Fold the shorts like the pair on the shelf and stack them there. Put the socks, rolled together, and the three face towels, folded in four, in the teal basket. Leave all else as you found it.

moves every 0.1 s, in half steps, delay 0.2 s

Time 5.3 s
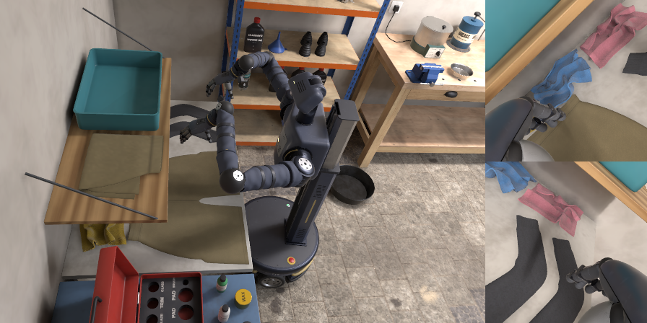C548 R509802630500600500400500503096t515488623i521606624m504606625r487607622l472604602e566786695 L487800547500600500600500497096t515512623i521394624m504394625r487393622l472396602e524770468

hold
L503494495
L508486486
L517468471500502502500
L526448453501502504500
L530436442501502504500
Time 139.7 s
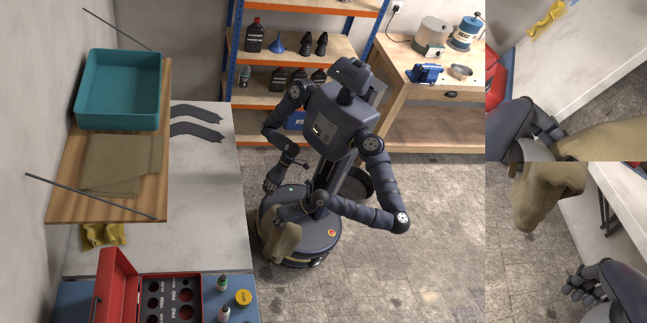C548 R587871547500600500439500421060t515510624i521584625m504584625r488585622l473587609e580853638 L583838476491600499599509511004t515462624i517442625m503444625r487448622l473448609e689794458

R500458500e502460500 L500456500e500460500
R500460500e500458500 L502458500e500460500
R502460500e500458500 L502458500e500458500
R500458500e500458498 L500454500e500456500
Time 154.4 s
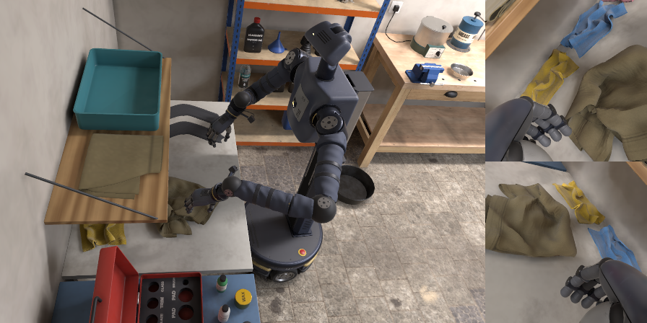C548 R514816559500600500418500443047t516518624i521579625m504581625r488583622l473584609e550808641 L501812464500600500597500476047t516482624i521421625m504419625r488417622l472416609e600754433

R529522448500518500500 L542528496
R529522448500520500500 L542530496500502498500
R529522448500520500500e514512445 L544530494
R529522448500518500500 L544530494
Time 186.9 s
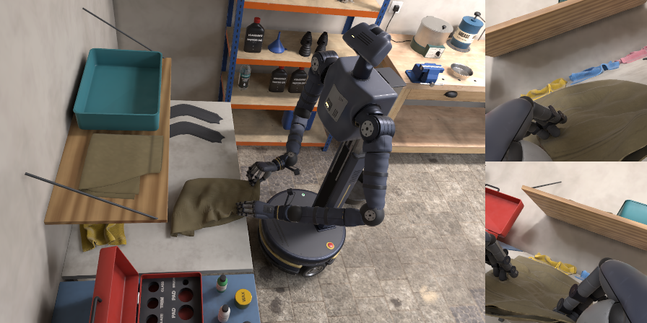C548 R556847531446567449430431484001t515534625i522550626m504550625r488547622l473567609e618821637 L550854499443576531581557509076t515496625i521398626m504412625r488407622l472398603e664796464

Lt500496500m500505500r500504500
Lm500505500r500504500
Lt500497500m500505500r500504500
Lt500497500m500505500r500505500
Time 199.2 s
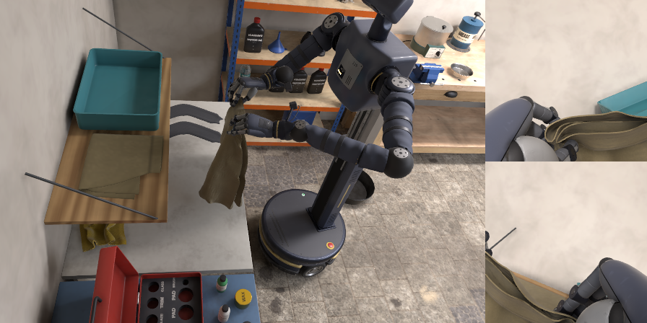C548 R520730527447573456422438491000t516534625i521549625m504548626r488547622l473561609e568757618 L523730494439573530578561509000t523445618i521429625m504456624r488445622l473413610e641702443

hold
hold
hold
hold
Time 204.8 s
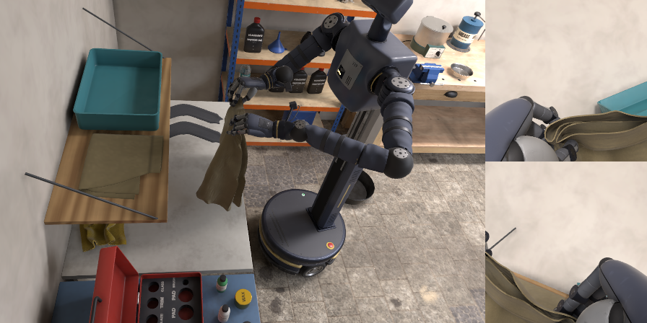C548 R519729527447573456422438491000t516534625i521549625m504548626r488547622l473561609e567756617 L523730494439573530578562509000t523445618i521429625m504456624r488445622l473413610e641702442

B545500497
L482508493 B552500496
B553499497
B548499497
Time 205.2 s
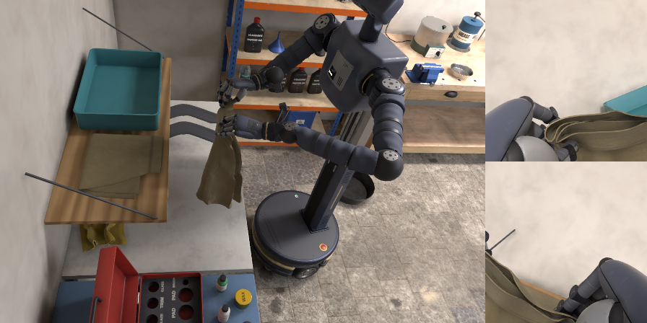C548 R503730521447573456422438491000t516534625i521549625m504548626r488547622l473561609e551756611 L507730488439573530578561510000t523445618i521429625m504456624r488445622l473413610e625702437

Rt501521492 B538500500
Rt501520493 B524500501
B510500499
Rt501521492 B511500496
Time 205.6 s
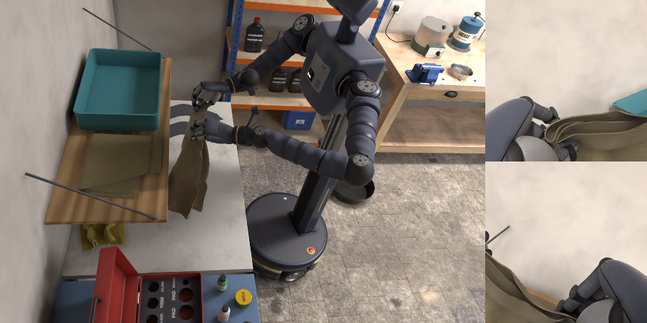C548 R485730515448573456422439491000t516534625i521549625m504548626r488547622l473561609e535756606 L489731482439573531579561509000t523445618i521429625m504456624r488445622l473413610e609701431

Rt501521493 B524500494
B539499488
B548499482
Rt501523492i498488495m501494497l500499500 B552499482
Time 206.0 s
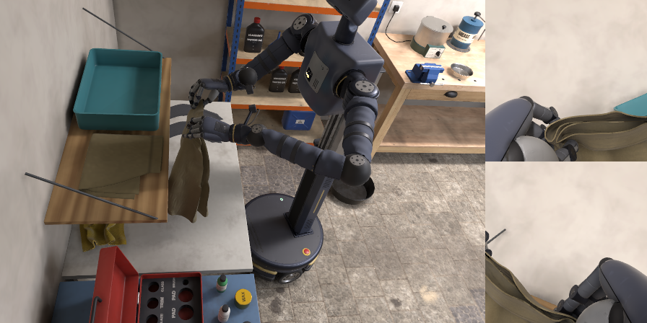C548 R480728517446572457423437493000t516534625i521549625m504548626r488547622l473561609e527756605 L483728483439573531578562508000t523445618i521429625m504456624r488445622l473413610e597701429

Rt501521493i499489495m501495497 B550499484
B542499485
Rt502524491i500486494m501493496l500499500 B529499490
Rt501520493i497488495m501494497 B513499497
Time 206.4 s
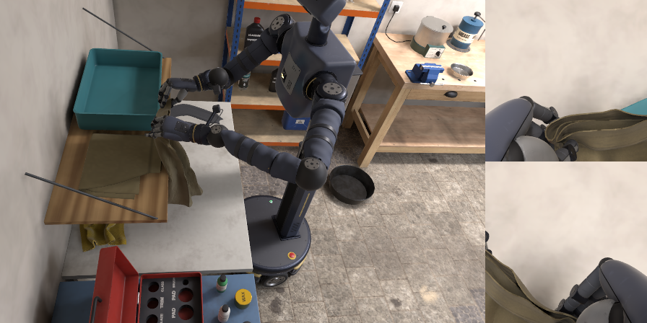C548 R452731517445573460421439497000t516535625i523550626m504548626r488547622l472560609e509756604 L453731483442574535579561504000t523445618i521429625m504456624r488445622l473413610e569701424

hold
Rt500520493i494490496l500499500
Ri497488495
hold
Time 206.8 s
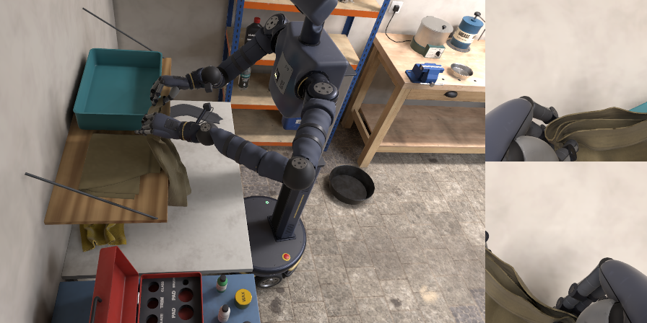C548 R452729518444572460422438497000t516535625i522550626m505549626r488547622l472559609e506756604 L453729484441573535579562503000t523445618i521429625m504456624r488445622l473413610e565701423

Rl501499500
hold
R502498502
hold
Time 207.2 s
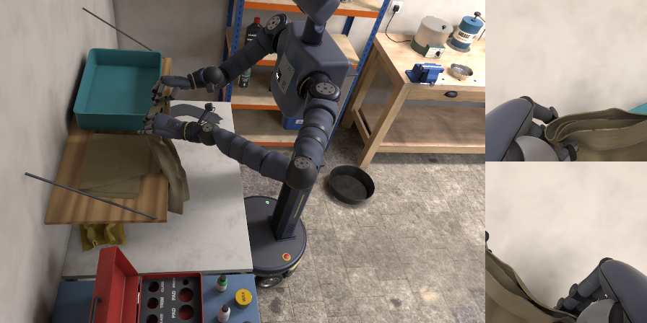C548 R450730517444573460421438497000t516535625i522550626m505549626r488547622l473559609e506756603 L451730484442573535579561503000t523445618i521429625m504456624r488445622l473413610e566701423

Rl500499500
B500500500
hold
hold
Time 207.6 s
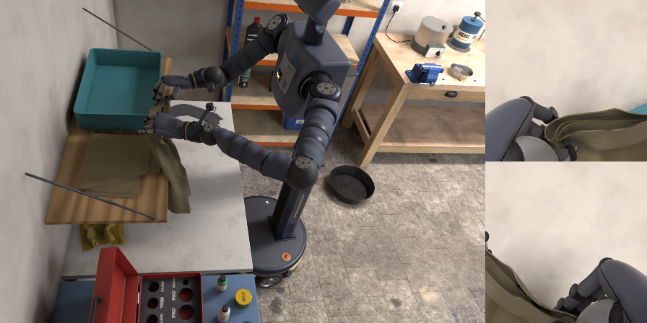C548 R452729517444572460422438497000t516535625i522550626m505549626r488547622l473558609e506756603 L453729484441573535579562503000t523445618i521429625m504456624r488445622l473413610e566701423

Rl500499500
hold
hold
Rl500499500
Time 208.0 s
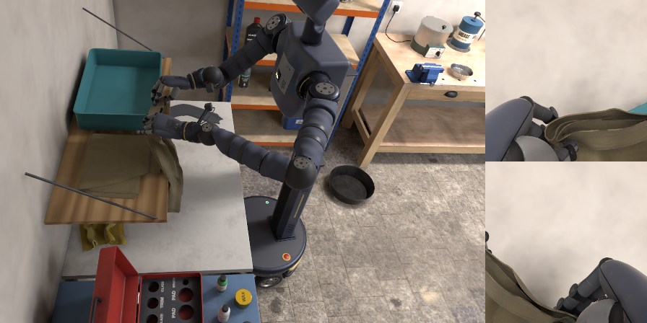C548 R451730517444573460422438497000t516535625i522550626m505549626r488547622l472557609e506756603 L452730484442573535579561503000t523445618i521429625m504456624r488445622l473413610e566701423

hold
hold
Rl500499500
hold
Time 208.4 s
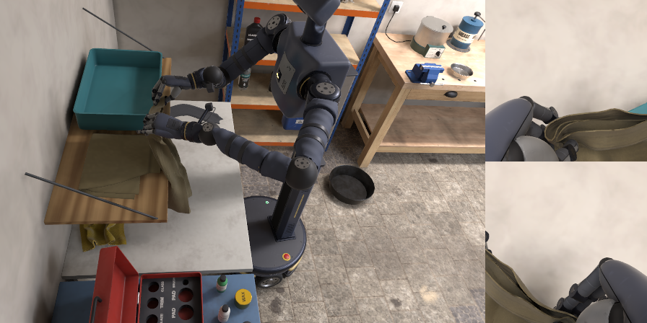C548 R451730517444573460422438497000t516535625i522550626m505549626r488547622l472556609e506756603 L452730484442573535579561503000t523445618i521429625m504456624r488445622l473413610e566701423

R498502500502500502500 L500500500
R494506499l501499500 L496504499500500502500
R483512495507502505500 L489512496503498506500
R472520493511504506500 L481520493505496507500
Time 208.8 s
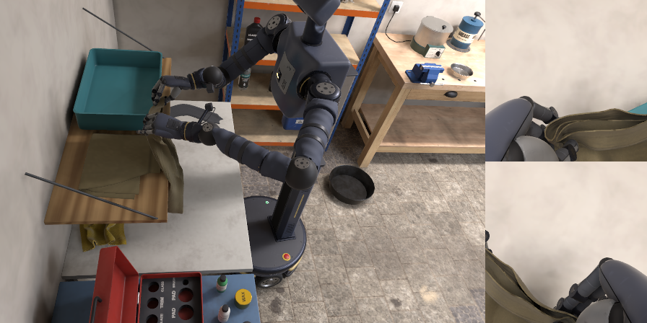C548 R450730517443573461422437497000t516535625i522550626m505549626r488547622l473555609e506756603 L451730484441573535578562503000t523445618i521429625m504456624r488445622l473413610e565702423

R468524490514504508500l500499500 L476524490505496507500
R466524490514502508500t501523491i498486494m500493496 L474524490505498507500
R466520490509502506500t502526489i497484493m500492495 L472520493505498507500
R464514494507502503500t502530487i496483492m500491495l500499499 L470514493
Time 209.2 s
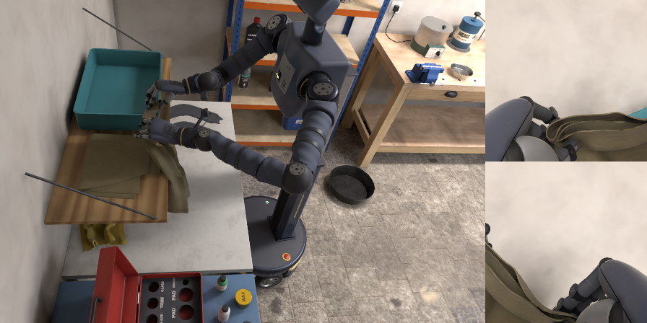C548 R444735515439573469425434493000t516535625i523550626m504549626r488547622l473554609e505755602 L447735482437569536575565507000t523445618i521429625m504457624r488445622l473413610e564711425

R462510495t502533485i493483492m501490495 L469510495
R460508495t501529488i495484493m502492496e487486498 L465506496500498502500
R460510495t503532485i496481491m502491495e487486498 L462504495
R459508497t503536483i496479490m502490494e487486498 L460504495
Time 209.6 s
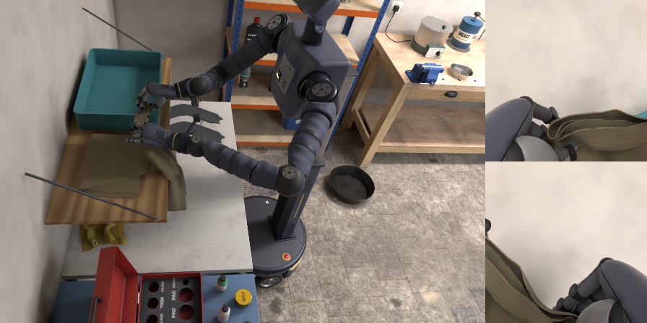C548 R436737513438573472426433491000t516535625i522550626m504548626r488547622l473553608e503753601 L440738481436567537574567508000t523445618i521429625m504457623r488445622l473413610e559715428

R459506497t504537481i497478489m501489494 L460504493
R459504497 L458504493
R459504497 L457504496
R457504498 L455500496
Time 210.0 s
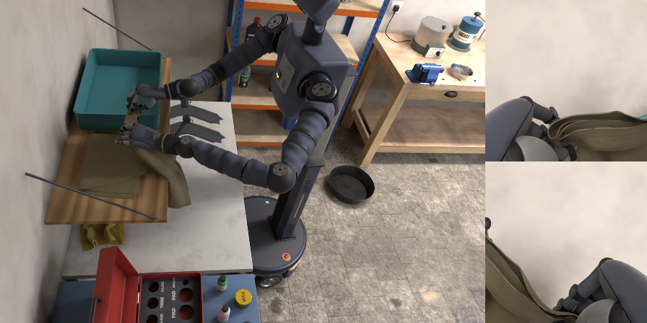C548 R427739512438573471426433491000t516536625i522550626m504548626r488547622l473553608e500750600 L431739480435567536574567508000t523445618i521429625m504457623r488445622l473413610e552716431

R463502499500500502500 L463498497
R475500498 L473498499
R488500500 L487500498
L498498498
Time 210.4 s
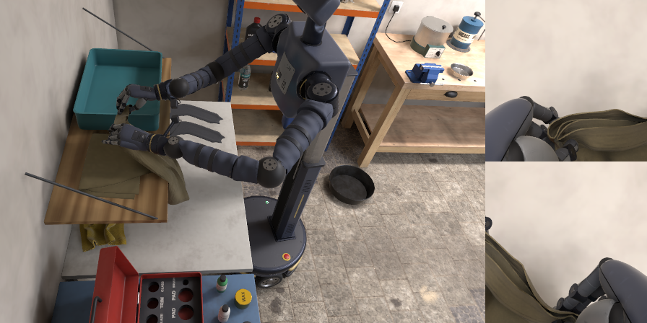C548 R419740512437573472426433491000t517536625i522550626m505548626r488547622l473553608e499747598 L423740479435567537574567508000t523445618i521429625m504457623r488445622l473413610e546716435

Rt502529487i497482492m499491495
Rt500521492i497486494m499493496l500501501
Rt500519493i498488495m500494497
R498500502t502522492i499486494m502494497
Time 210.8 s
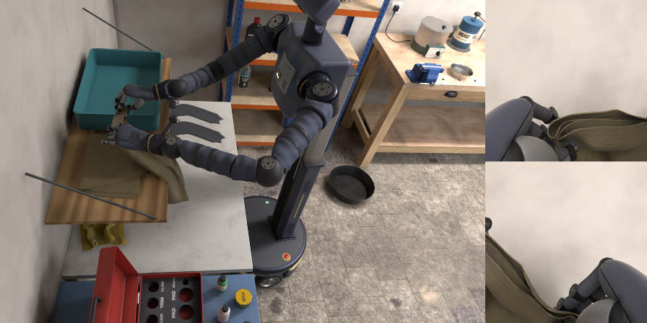C548 R419739512437572472427433491000t515536625i520550626m502547626r488547622l473553609e499747598 L423740479435567536574567508000t523445618i521429625m504457623r488445622l473413610e546716436

Rt503525490i501485493m502493496l500499500
L500498500
hold
Rt503530488i502484493m501492496l500499500
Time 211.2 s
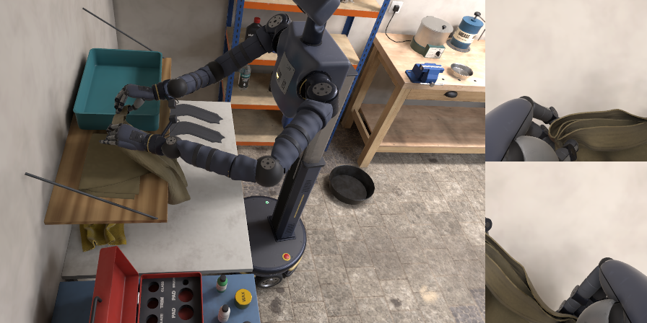C548 R418739512437572471426433491000t515534625i517550625m504547626r488547622l472553609e499747598 L422740479435567536574567508000t523445618i521429625m504457623r488445622l473413610e546716436

Rt504533486i502482492m501491495
Rt504536484i500480491l501499500 L500498498
Rt502529487i498482492m501492495
Rt500521493i498487495m501494497l500499500
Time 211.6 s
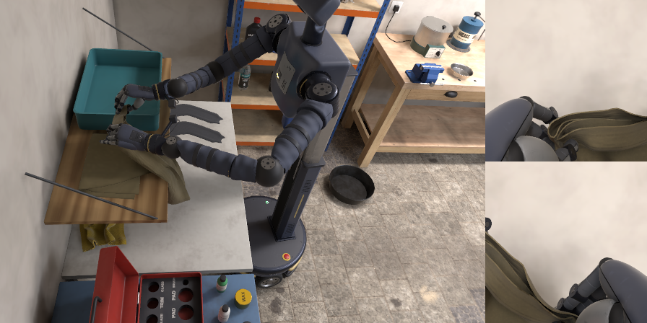C548 R418739512437572472426433491000t517536625i522551626m503548626r488547622l472552609e499747598 L422740479435567536574567508000t523445618i521429625m504457623r488445622l473413610e546716436

Rt500519493
Rm502495497
Rt501520493
Rl500499500
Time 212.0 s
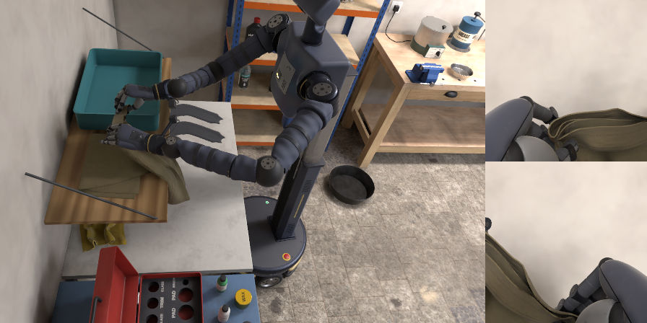C548 R418739512437572472427433491000t516535625i521550626m503547626r488547622l472551609e499747598 L422740479435567536574567508000t523445618i521429625m504457623r488445622l473413610e546716436

hold
hold
hold
Rl500499500
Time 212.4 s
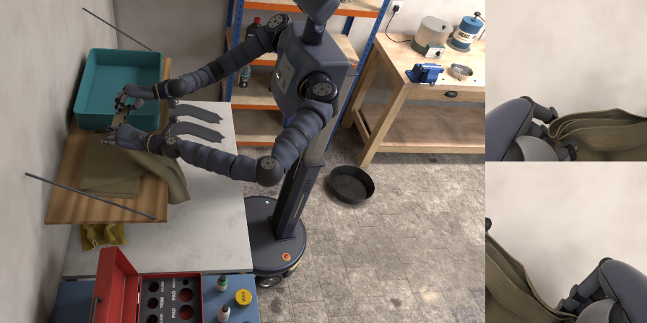C548 R418739512437572472426433491000t516535625i521550626m504548626r488547622l472550609e499747598 L422740479435567536574567508000t523445618i521429625m504457623r488445622l473413610e546716436

hold
hold
hold
Rl501499500
